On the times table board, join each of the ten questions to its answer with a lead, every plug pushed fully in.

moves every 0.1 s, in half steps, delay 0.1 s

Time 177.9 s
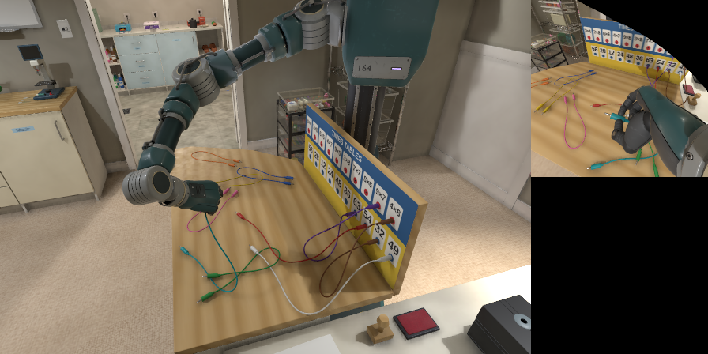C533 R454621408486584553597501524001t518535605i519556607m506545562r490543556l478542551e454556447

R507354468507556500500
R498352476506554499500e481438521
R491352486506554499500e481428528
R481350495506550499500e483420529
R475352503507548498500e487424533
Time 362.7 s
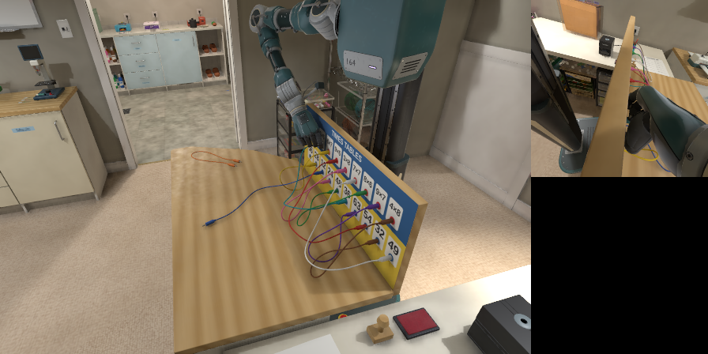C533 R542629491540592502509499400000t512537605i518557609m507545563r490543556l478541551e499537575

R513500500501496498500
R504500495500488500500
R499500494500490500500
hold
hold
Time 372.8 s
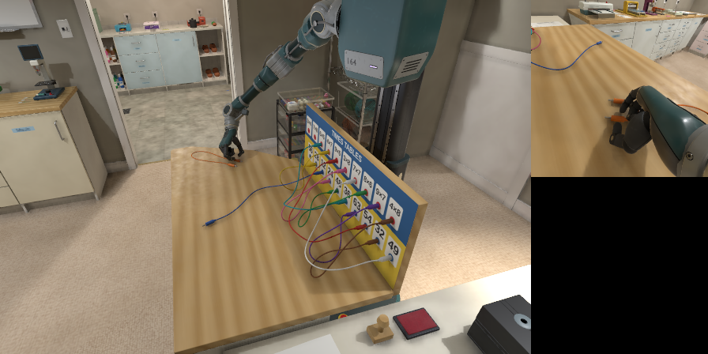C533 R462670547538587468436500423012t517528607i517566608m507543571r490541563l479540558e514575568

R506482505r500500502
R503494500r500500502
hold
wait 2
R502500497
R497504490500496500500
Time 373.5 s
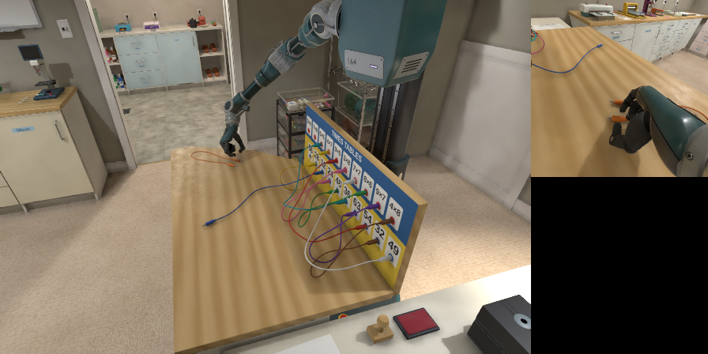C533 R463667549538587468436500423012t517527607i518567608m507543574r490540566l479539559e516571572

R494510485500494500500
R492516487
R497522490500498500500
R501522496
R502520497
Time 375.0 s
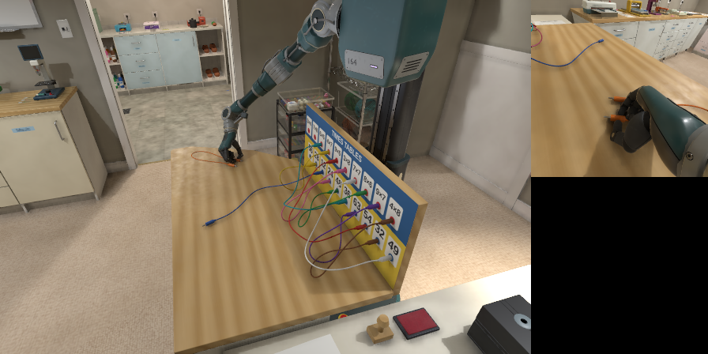C533 R461674546539587469438500422002t518533607i519557608m507543574r490540566l479539559e512579563

R504504498t500508496i501492495m500500497r500500497l501500498
Rt501510495i502490494
Ri502491495m500500497r500500497l501500497
R504504498t500509496m500500497r500500497
Rm500500497l500500498
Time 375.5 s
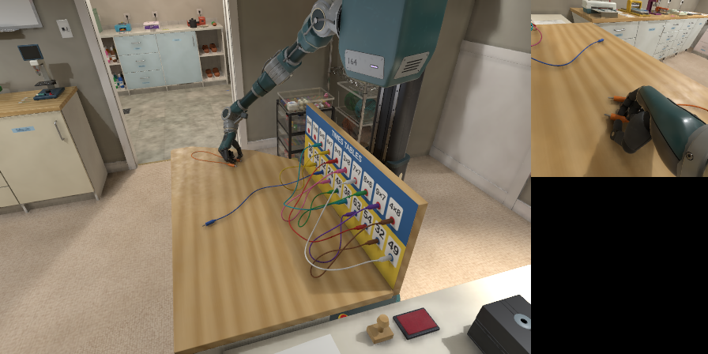C533 R461674546539587469438500422000t519534606i520555607m507543571r490540563l479539557e511580563

Rm500500497r500500497l500500498
hold
Ri501491496m500500497r500501497l500501498
hold
Rt499510496m500500497l500501498
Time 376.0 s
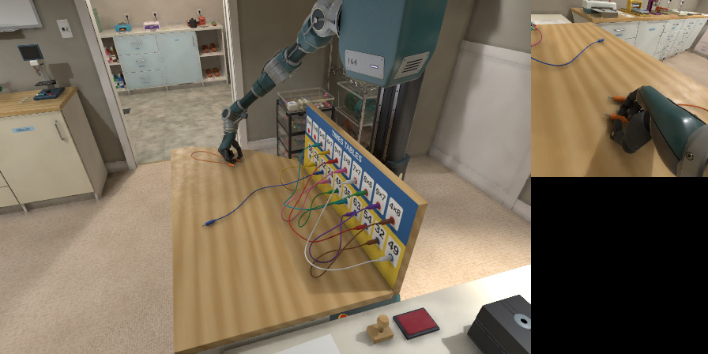C533 R461674547539587469438500421000t519534606i519555607m507543566r490541558l479540553e511580562

Rm500501498r500501498l500501498
hold
hold
R505494496m500501499r499502499l500501499
R505478496
R507458498500498500500t500509496i502492496
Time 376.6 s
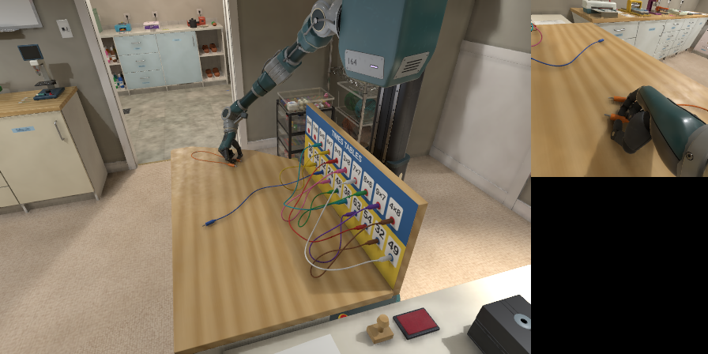C533 R461674546539587469438500422001t518534607i519555608m507545563r490543556l478542551e511579563

R514440495500496500500t500506497i501494498
R532432481500488500500t500505497i501495498
R552430464498480499500i500495498r500500501l501500501
R574436448497470498500t500506497i501494497e519434542
R589444439498462496500t500507496i501493496
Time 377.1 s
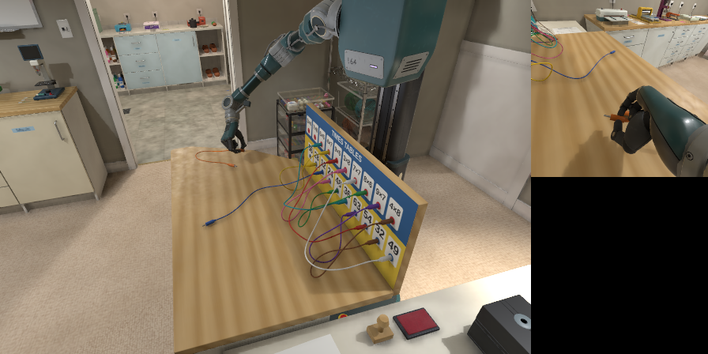C533 R468659541543586473447500415001t518534607i519555608m507545563r490543556l478542551e517564576

R598454434498456496500t500508496i501492496
R598462431498456496500t500509495i501492495r500500499
R602476429498454496500t501510495i502491495l500500499e482466504
R603488427498454496500
R603502427498454496500
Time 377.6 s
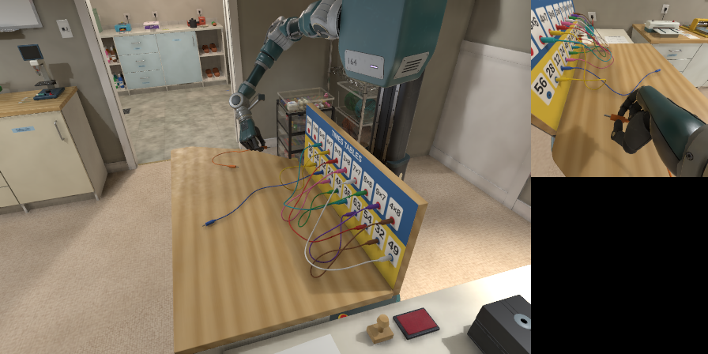C533 R494649525553585492484501401001t518534607i519555608m507545563r490543556l478542551e516550581

R602512429500456497500
R597520438500460497500
R592520452500468497500
R579516472500480497500
R566512490500488500500
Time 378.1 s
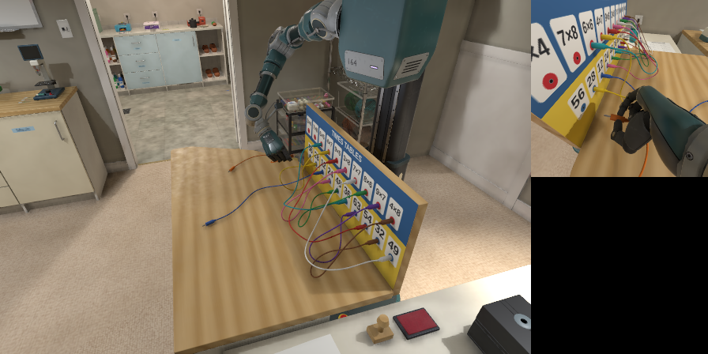C533 R519653511555583510518500402001t518534607i520555608m507545563r490543556l478542551e516558578

R547508501
R530504503t500507496i500494497
R516502502t500505497i500496498
Rr500500501l500500501
Rm500500501
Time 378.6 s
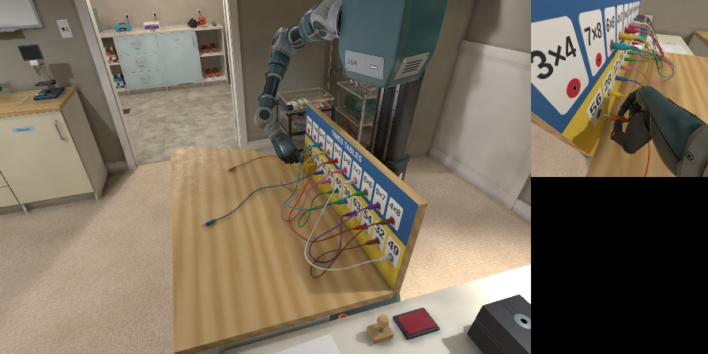C533 R528655511554583512522500402001t518534607i519555608m507545563r490543556l478542551e518559579

Ri501495498
hold
hold
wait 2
R501502498
R500502497
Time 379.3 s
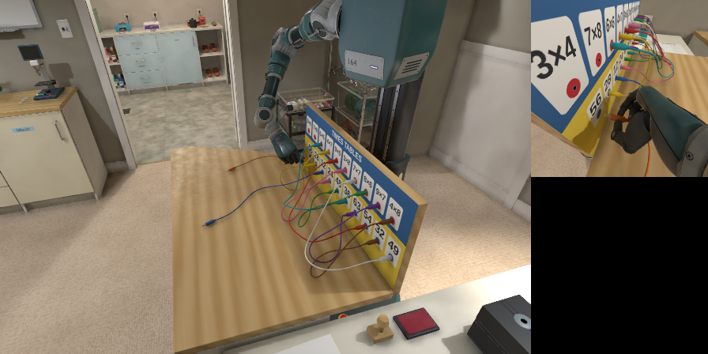C533 R528655511555583512521500402002t518534607i519556608m507545563r490543556l478542551e518559579

hold
hold
hold
R507502500500510500500
R512506504500518500500
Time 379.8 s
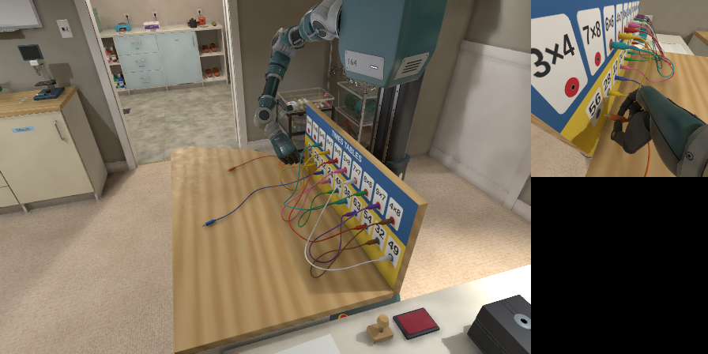C533 R528655511555583512521500402002t518534607i519556608m507545563r490543556l478542551e518559579

R514504505500514500500
R512502504500506500500
R510498500
R510496500
R510494500
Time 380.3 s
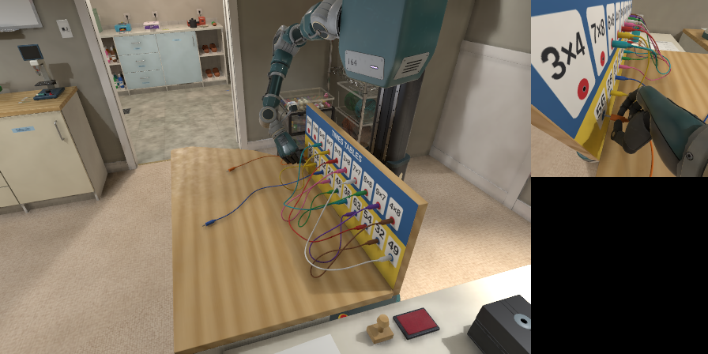C533 R531656512556583507513500401002t518534607i519556608m507545563r490543556l478542551e520557580

R510494500
R508496499
Rt500506497i501493496
Rt500507497
Rt501508496i502492495m500500499r500500499
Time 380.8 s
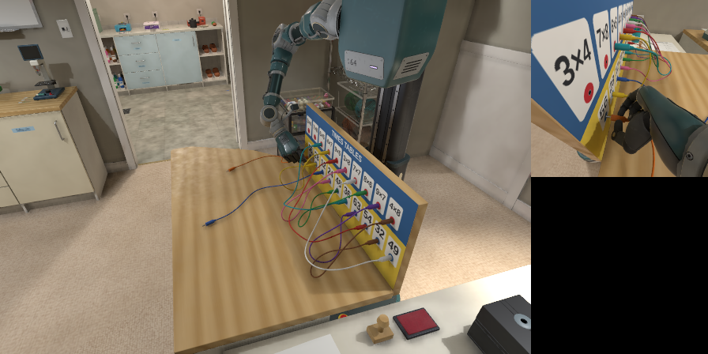C533 R532655512555583507513500401001t517534607i519555608m507545563r490543556l478542551e519556581

R506500499t502511495i502490494
R510500500501502496500t503517490i503484490m500500501r500500501l501499500
R515500504502506494500t504522486i504480486m500500501r500500501
R524500505502508491500l501500500
R531498506502506491500t504523486i505480485m500500499r500500499
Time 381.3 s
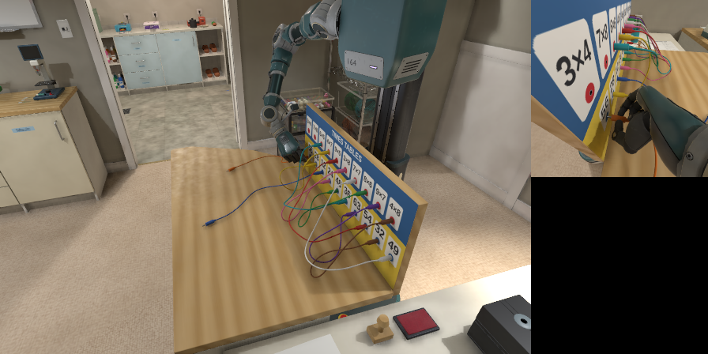C533 R533655513558581506510501401001t517534607i519555608m507545564r490543557l478541552e520556581

R531498506502504491500
R535498507502504494500
R537498508
Re499492502
R514500501500496500500
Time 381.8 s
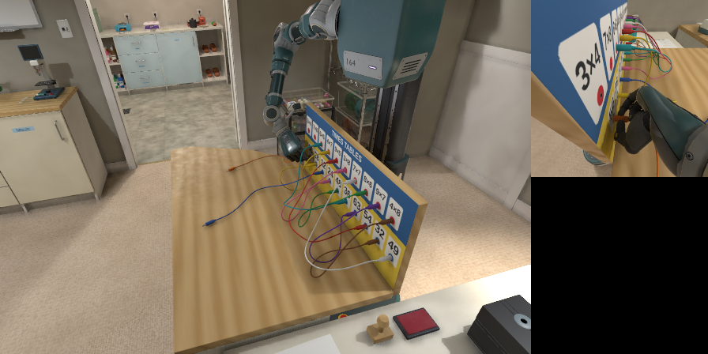C533 R535654513561579505506501400000t512535606i519556608m507545563r490543556l478542551e521554582

R502502497499494502500
R500502497
hold
hold
hold
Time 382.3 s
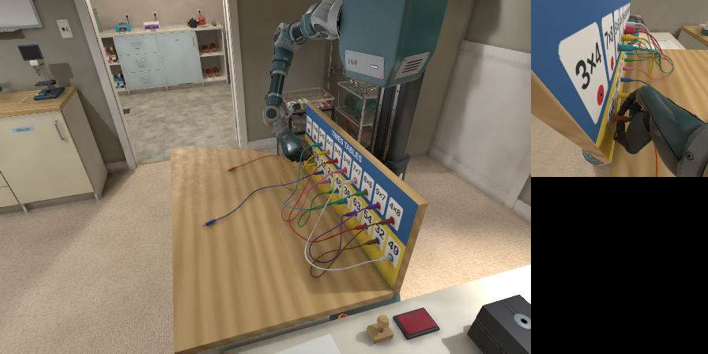C533 R535654513560580506509501400000t513535606i519555608m507545563r490543556l478542551e520555581

Rt506516492i503486490m500499502r500499502l500499501
Rt505504498i501499497m500499506r500497504l501499504
R502500497t504494500i499510499m500497508r500498508l500499505
Rt503492501i498511500m500499508r500499507l500499504
R502500497t502492502i498510501m499501506r500500506
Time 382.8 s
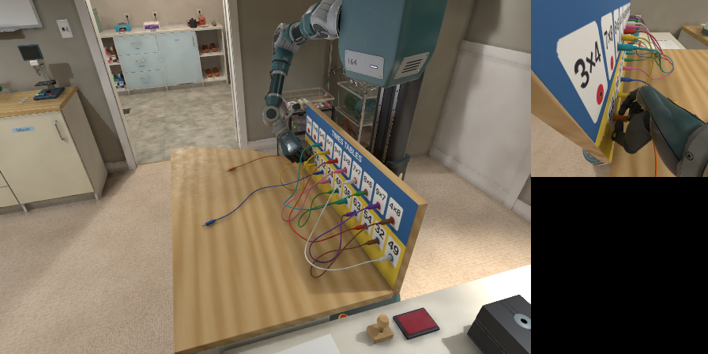C533 R535655513560580506509501400005t517532606i518561607m507542570r490540562l478540556e520555581

Rt500497500i499503500r500500504l500500502
Rr500500503
R500500497i500499500m500501502l500500502
R489490494m500501502l501499502
R473476492m500500502r499501501
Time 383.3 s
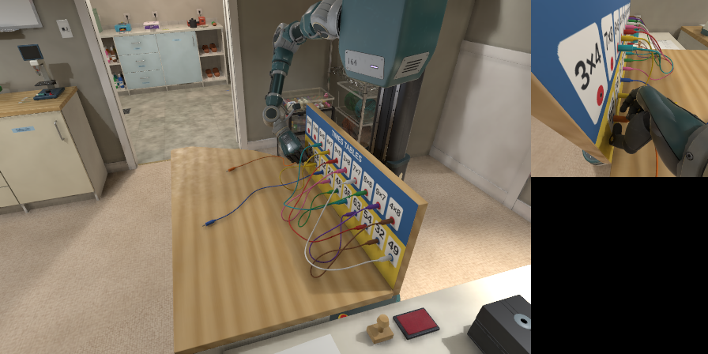C533 R535654513560580506509500400013t517527606i517567608m506544574r490540567l478540559e520555581

R451460485r499501500
R441450482503500500500m500500499r500500498
R455454483510498500500m500500499
R478464489518498499500
R488470489524500498500
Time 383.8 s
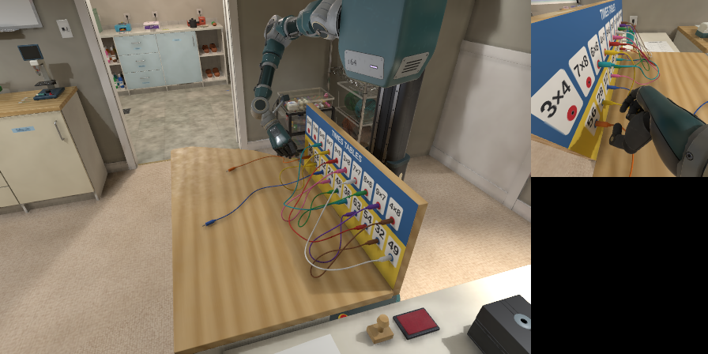C533 R524644510560579510510505401013t517527606i517567608m506544574r490540566l479539560e512548580

R489474492530504500500
R483480492532508504500
R479484494532512507500
R472488494533518510500
R469494494532524514500
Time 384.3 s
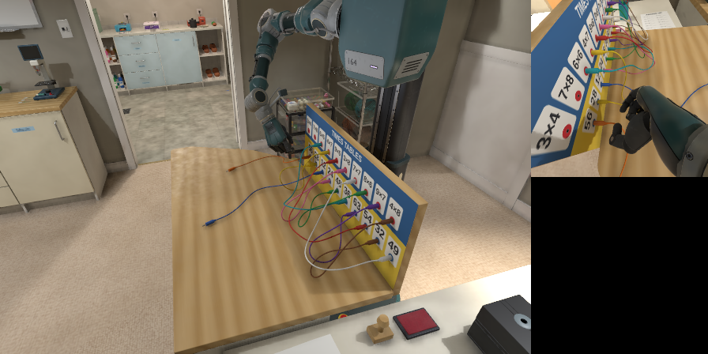C533 R519638509559576527503531405013t517527606i517567608m506544574r490540566l479539560e506542578

R465498493529528517500
R459500494528532519500
R452502494526538522500
R449506494525544524500
R445506493521548526500
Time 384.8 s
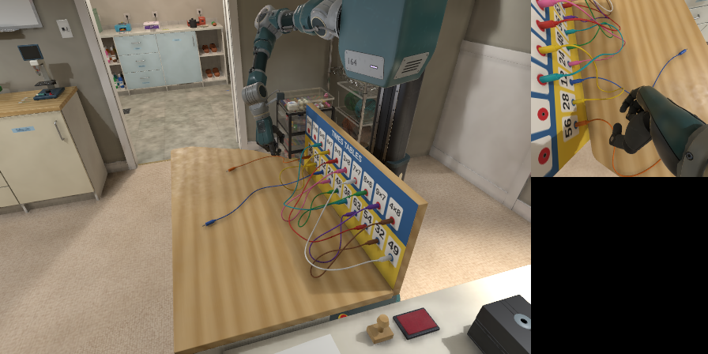C533 R508638508554579530470551420013t517527606i517567608m506544574r490540566l479539560e504540577

R442508494518552526500
R440508497512556527500
R437510500509558527500
R436508504507558528500
R436508504502560527500
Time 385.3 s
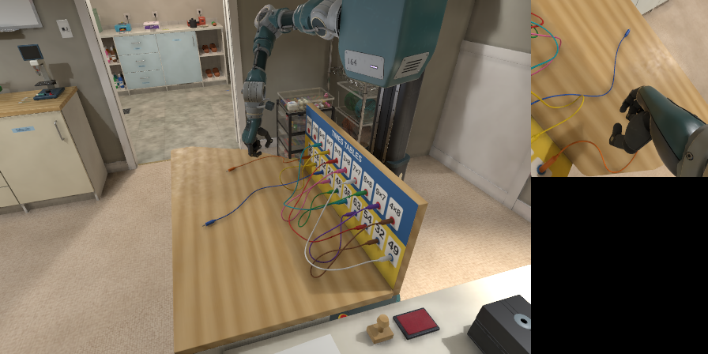C533 R491641507546587515426547452013t517527606i517567608m506544574r490540566l479539560e503539577

R438508508499562527500
R440510512497562528500
R441510518494560528500e527528511
R444510520492560527500
R451512525491560526500
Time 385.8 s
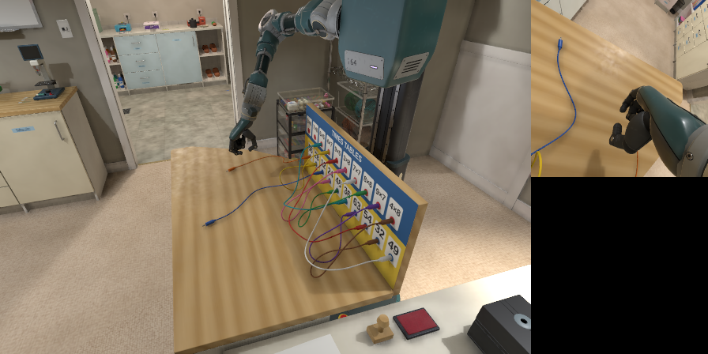C533 R474643509526596492403526498013t517527606i517567608m506544574r490540566l479539560e507543578

R454514528488560526500
R460516533487560528500
R466518535487560528500e581578499
R473522535484558528500e586582490
R479528537483558529500e590584481
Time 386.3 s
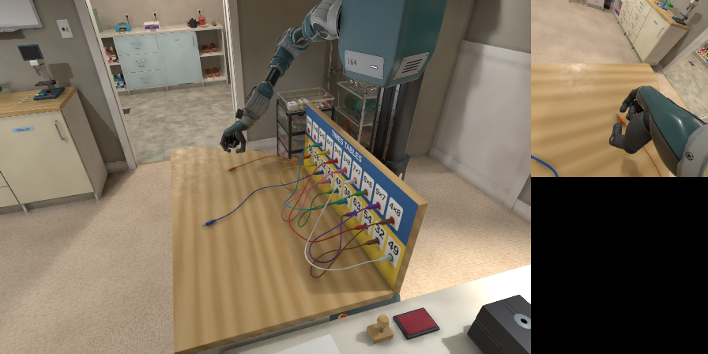C533 R461647517494597475412507547013t517527606i517566608m506544574r490540566l479539560e524561580

R491534538481558528500
R499540534482552527500
R503558520489534517500
R502572504e525552461
R500564497
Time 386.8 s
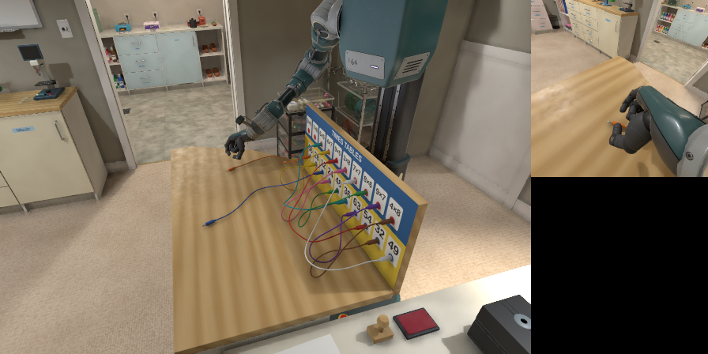C533 R458658525464589471437500578013t517527606i517566608m506544574r490540566l479539560e546581572

R500544497
R502522497
R502506497500500500500
hold
hold
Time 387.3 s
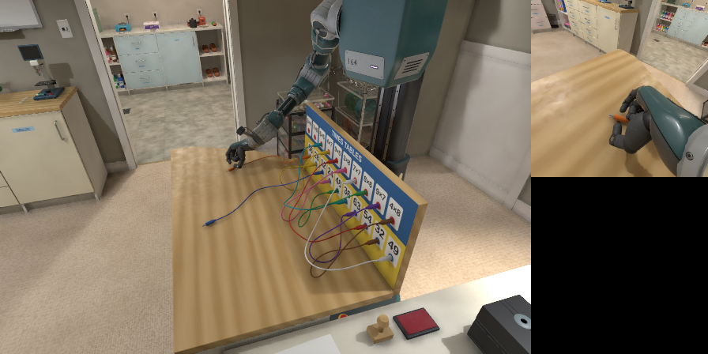C533 R458667525464589471437500578013t517527606i517566608m506544574r490540566l479539560e546587568

R500500500
R498506509500496500500
R498514516499492502500
R496522515499492502500
R497526508
R500524500
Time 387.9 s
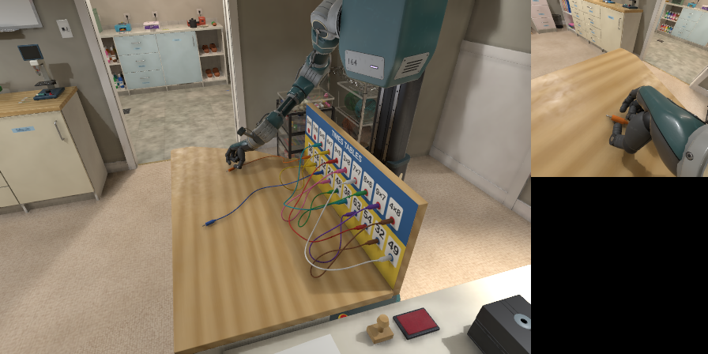C533 R458669527465588469434500575013t517527606i517566608m506544574r490540566l479539560e546586568

R501520498
R501516498
R501512498t500502500i500497500
R501506498t500505500i500495500
hold
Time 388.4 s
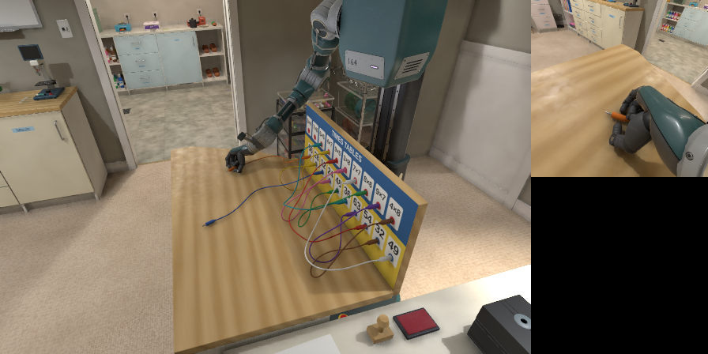C533 R457674528465588469434500575012t517528606i517566607m506544574r490540566l479539560e547589566

R502506497i500495500
Ri501495500
Rt500501500
Rt500502501i500496501
R502506497t500503501i500496501
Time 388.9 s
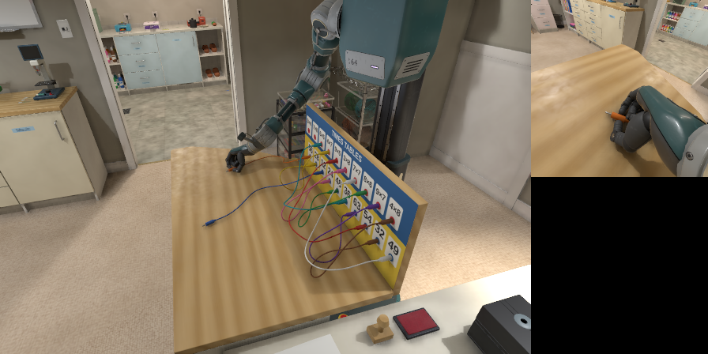C533 R457674527465588469434500575004t518533606i519559607m506544574r490540566l479539560e547589566

Rt500503501i500501501
Rt500502499i500498499r500500499l500500499
Rt500505497i501495497m500500497r500500497l500500497
Rt500507496i501491496
Rm500500497r500500497l501500497
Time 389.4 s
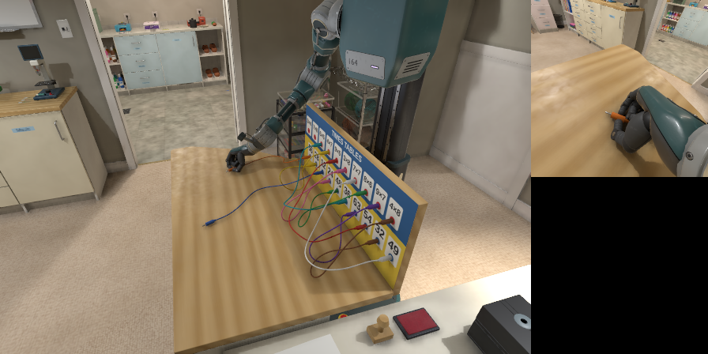C533 R457674527464588469434500575001t518535606i519558607m506544573r490540565l479539559e547589566

R504506498t500508497m500500497r500500497
Rm500500497r500500497l501501498
Rm500500497r500500497l500501498
hold
Ri502492497m500500497r500501497l500500498
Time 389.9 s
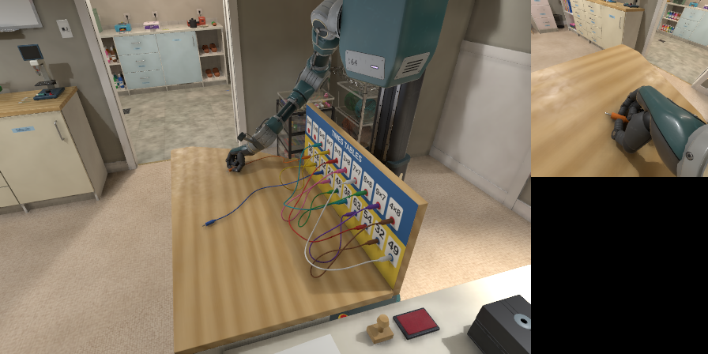C533 R457674527464588469434500575000t518536605i519557607m506544568r490540560l479540554e547589565

hold
Rm500500497r500501498l500501498
hold
hold
R502496497i500492496m500501499r499501499l500501499
R504482498
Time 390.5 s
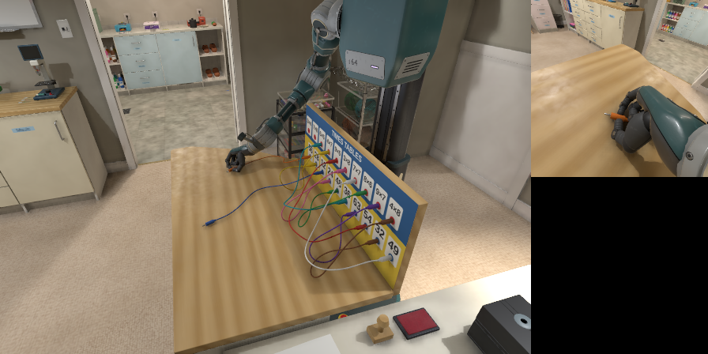C533 R457674527464588468434500575000t518536605i520557607m506544564r490541557l478541552e547589565

R504462498500498500500
R507446498502494501500t502505498i501494497r500502499
R515440494503480502500t501502499i500497498e496446545
R530442487503464502500r500501500e494428554
R539452482504450505500t501503498i501496498e497422553
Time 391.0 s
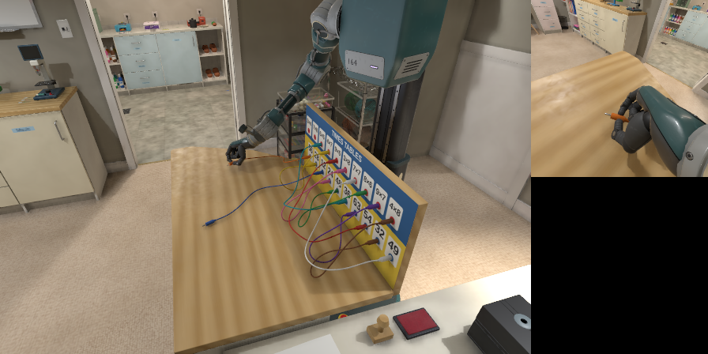C533 R459665527466588467429499571001t518535606i519557608m506545563r490543556l478542551e547582572

R547464478502442507500t501505498i501495498e503428545
R548472476501438508500t501504498i501496498e508436536
R548472476501436508500
R548472476501436508500i501495497
R548472476501438508500t501506498i501494497
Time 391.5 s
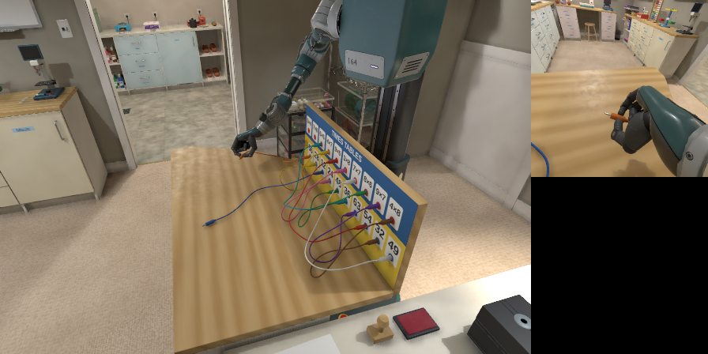C533 R471655521481588456404493527001t518535606i519557607m506545563r490543556l478542551e548564583

R548472476500438507500
R548472474498438509500t500508497i501493496
R548472474497438508500t500508496i501492495
R548472474497438508500t501508496
R547472475495436506500t502509496i502491495
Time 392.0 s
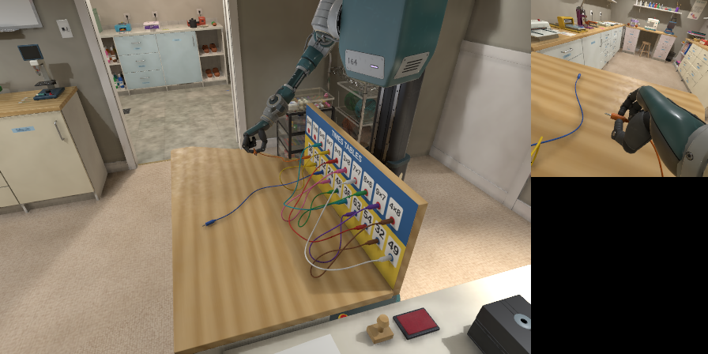C533 R484648515502587451405486472000t518535606i519556607m506545563r490543556l478542551e557559584

R547472475495436506500e501504498
R548472474494438505500
R547472471494438505500
R547472471494438505500e461496505
R546472472493436502500e464508501
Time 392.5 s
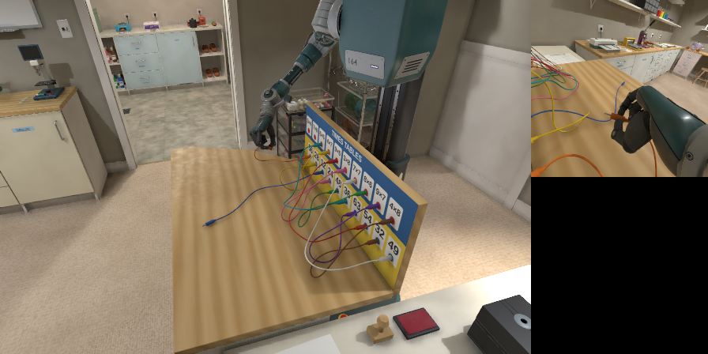C533 R498641509524586455436480426000t518535606i519556608m506545563r490543556l478542551e556558585

R549472472493436502500e458510499
R549472472493436502500e444502500
R549472472493438500500
R548472474493438500500
R553474477493442500500
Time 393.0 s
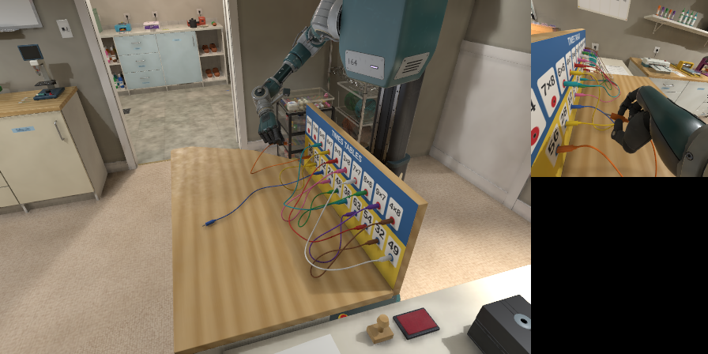C533 R512634504544584470485474405000t518535606i519556608m506545563r490543556l478542551e543558585

R557480481494450498500
R560490490496466499500
R557496501497480500500t501506498i501493497
R546500505498492499500t500505498i500494497
R529502505t500503499i500496498
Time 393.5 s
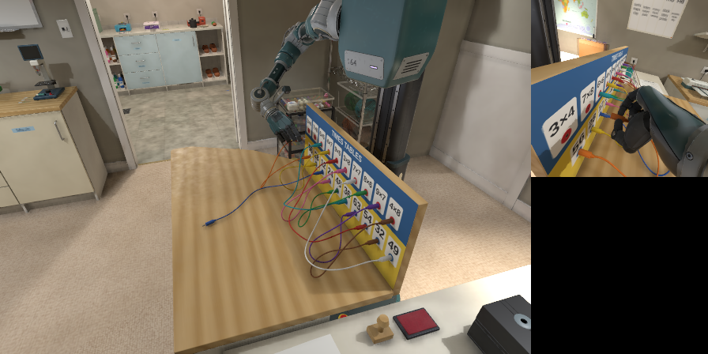C533 R526629501553583485522469407000t518535606i519556608m506545563r490543556l478542551e533555585

R514502501
Rt501504498
hold
R501500498
hold
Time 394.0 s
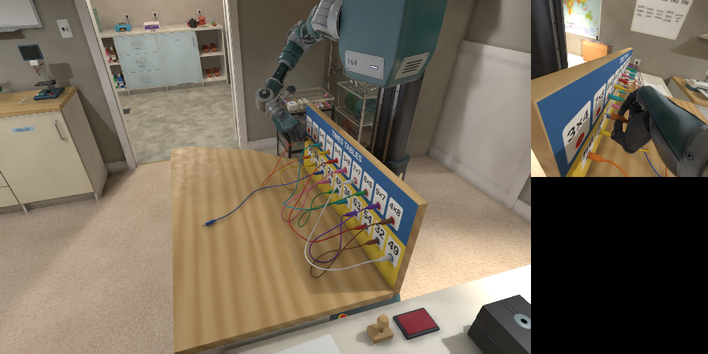C533 R530630502554583485522469408001t518534606i519556608m506545563r490543556l478542551e534555585

hold
R507500500500498500500
R515498504500496500500
R516498502
R512498501
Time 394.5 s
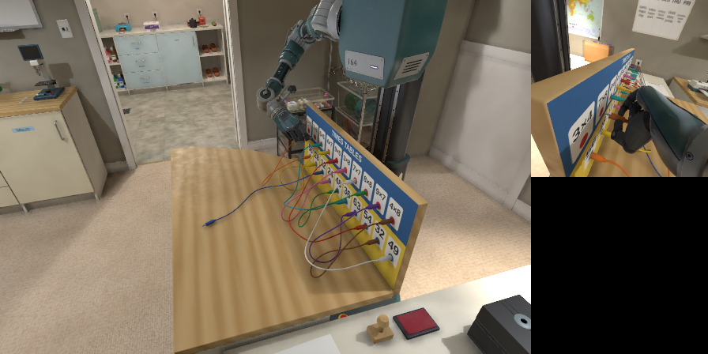C533 R532630503554583486524469408001t518534606i519556608m506545563r490543556l478542551e535554585

R510500500
R510500500
R511498498
R510498500
Rt501505498
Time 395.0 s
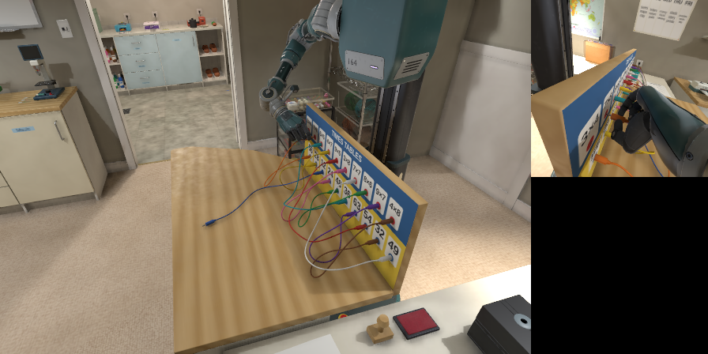C533 R534629503554583486524469408001t518535606i519556608m506545563r490543556l478542551e536553586

Rt501506498i501495497
Ri501494496
Rt501507497i501493496
R506500499t502510495i502490494e513506500
R509500502501508498500t503517491i504484490m500500501r500500501l501499501e540510500
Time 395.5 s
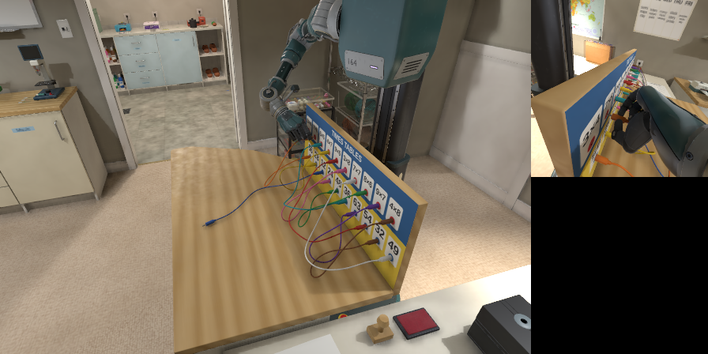C533 R534629503554583486524469408000t518535606i519556608m506545563r490543556l478542551e537553586

R515500504501516496500t503521487i504481486e564512501
R524500505502518494500r500500499e573510500
R528500506502516494500t504522486i505480485m500500499r500500499l500501499e570508498
R532498507502514494500t504521487e569506495
R535500507502512494500e569506492
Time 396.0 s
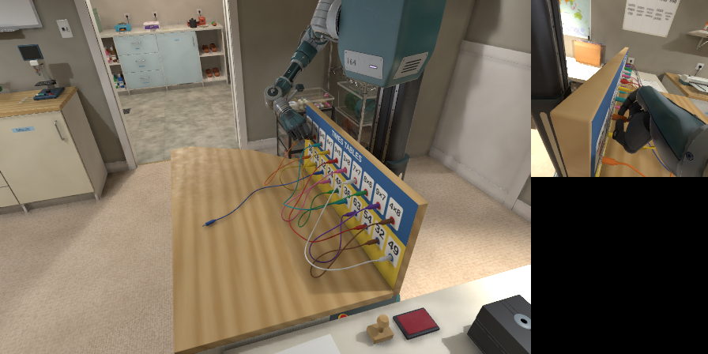C533 R536629504555581480511469406000t516536606i518557608m506545563r490543556l478542551e550556586

R535500507e557508491
R531500506e540510490
R513500500499492502500e516522489
R500500493498486503500e486526492
R498500493
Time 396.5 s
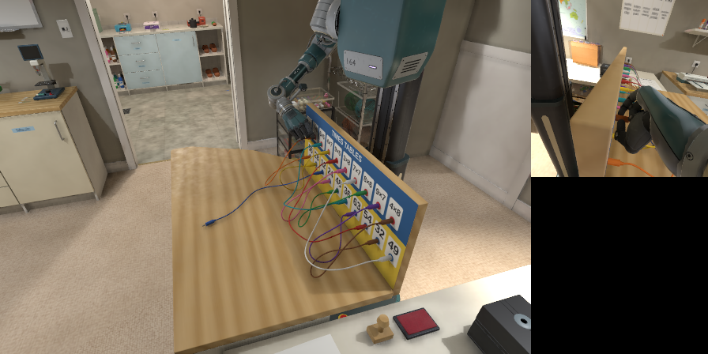C533 R538629505555581479510469405000t514536605i518557608m506545563r490543556l478542551e560559584

R499500494500496500500
Rt506521487
R502500497
Rt504516490i504484489
Rt501506497i501494497
Rt500499500i500501500
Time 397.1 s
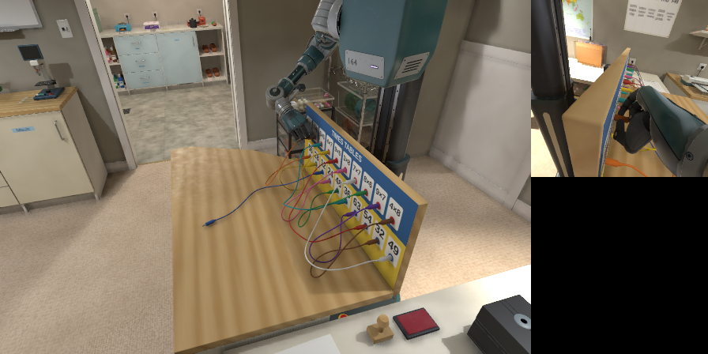C533 R538629505555581481513469406000t515536606i518556608m506545563r490543556l478542551e558561583

Rt500499500
Rt501498500i500502500
Rt500497500i499502500
Rt500494501i499507500m500500502r500499501l500499501
Rt501492501i499508500m500499506r500500503
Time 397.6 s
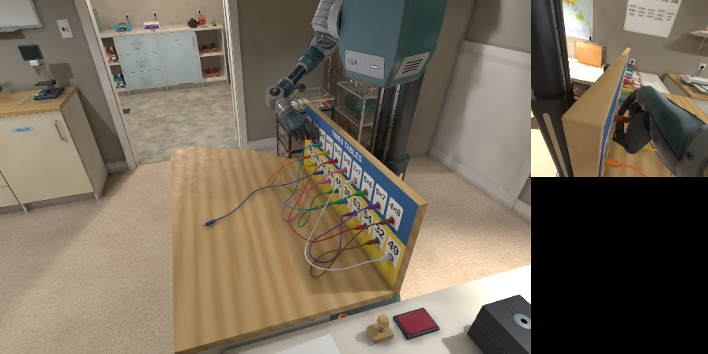C533 R538629505555581481513469406003t515533606i518559608m506545563r490543556l478542551e558561583

Rt502496500i499506499r500499504l501498505
Rt502499500i500502499m500500506r500498507l500499503
R497498498m500500506l501499505
R485486494t501501500r500499505l500499504e502512494
R467474487502498501500r500500502l501499504e497524490
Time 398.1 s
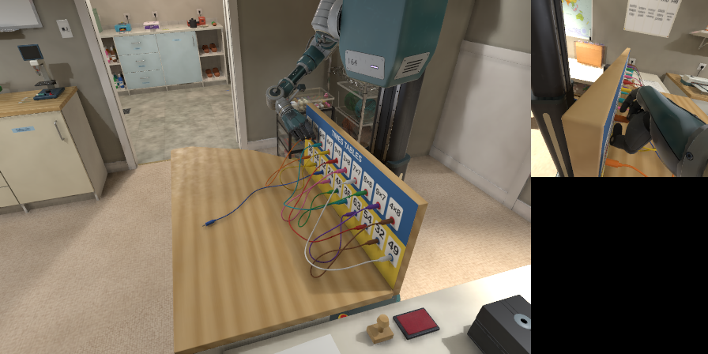C533 R538629505555581481513469406013t516527606i517566607m506544571r490540563l478540556e558561583

R446460479500490503500m500500501r500500501l500500502e458526493
R429454471501480506500e410520497
R425464463501466508500e369516491
R434478458502454511500e353516476
R441486458502450511500e351508465
